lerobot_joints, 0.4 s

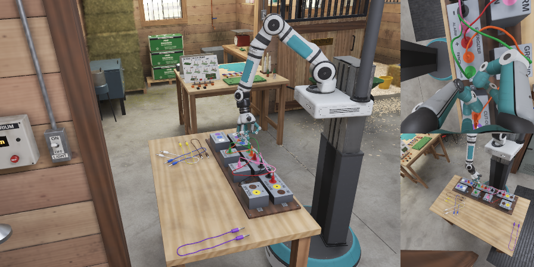R joints 12 41 122 36 34 6, 440 7 127, -12 36 -93, 60 -72 -35, 49, tips 0 28 100, 26 -8 108, 20 28 147, -20 28 147, -26 -8 108. Torso joints 882. Base. Camera 730 1541 891, -1 -91 -42, -100 3 -5
{"j1.pos": 11.7, "j2.pos": 41.3, "j3.pos": 121.8, "j4.pos": 36.4, "j5.pos": 33.7, "j6.pos": 6.5, "grip.pos": 31, "thumb_x.pos": 0.0, "thumb_y.pos": 28.4, "thumb_z.pos": 99.5, "index_x.pos": 25.9, "index_y.pos": -8.2, "index_z.pos": 108.2, "middle_x.pos": 20.4, "middle_y.pos": 28.1, "middle_z.pos": 146.9, "ring_x.pos": -20.2, "ring_y.pos": 27.7, "ring_z.pos": 146.6, "little_x.pos": -25.9, "little_y.pos": -8.3, "little_z.pos": 108.2, "t1.pos": 881.6, "forward.pos": 0.0, "left.pos": 0.0, "turn_left.pos": 0.0}

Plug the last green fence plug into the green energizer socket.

{"j1.pos": 2.3, "j2.pos": 34.8, "j3.pos": 128.0, "j4.pos": 14.4, "j5.pos": 19.9, "j6.pos": 30.8, "grip.pos": 31, "thumb_x.pos": 0.0, "thumb_y.pos": 28.3, "thumb_z.pos": 99.6, "index_x.pos": 25.7, "index_y.pos": -8.1, "index_z.pos": 108.4, "middle_x.pos": 20.3, "middle_y.pos": 27.7, "middle_z.pos": 146.6, "ring_x.pos": -20.1, "ring_y.pos": 27.7, "ring_z.pos": 146.9, "little_x.pos": -26.0, "little_y.pos": -8.2, "little_z.pos": 108.1, "t1.pos": 881.6, "forward.pos": 0.0, "left.pos": -0.1, "turn_left.pos": 0.0}
